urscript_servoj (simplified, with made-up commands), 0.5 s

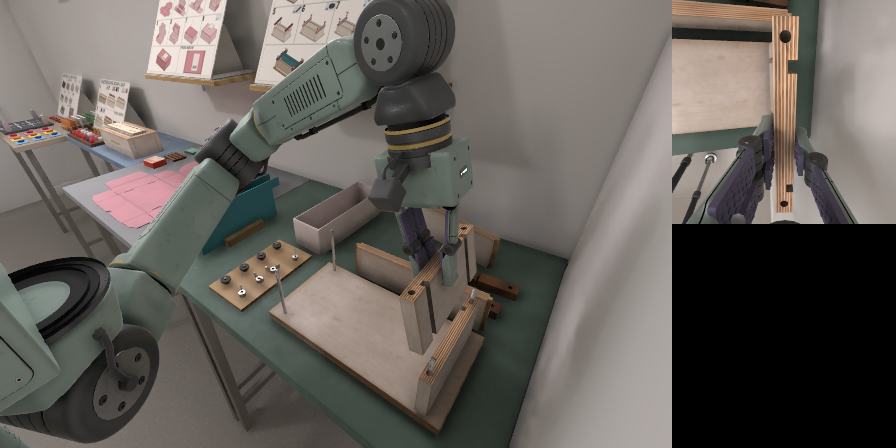R joints -27 105 55 111 62 101 86, 546 -253 222, 0 -25 -97, -1 -97 25, 17. Torso joints 618. Base. Camera 252 -349 478, 64 55 -54, 62 -78 -5
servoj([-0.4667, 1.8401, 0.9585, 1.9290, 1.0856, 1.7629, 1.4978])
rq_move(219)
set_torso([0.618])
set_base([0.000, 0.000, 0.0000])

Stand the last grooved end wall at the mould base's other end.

servoj([-0.8574, 1.8978, 0.9237, 2.0017, 0.9396, 1.8744, 1.7643])
rq_move(255)
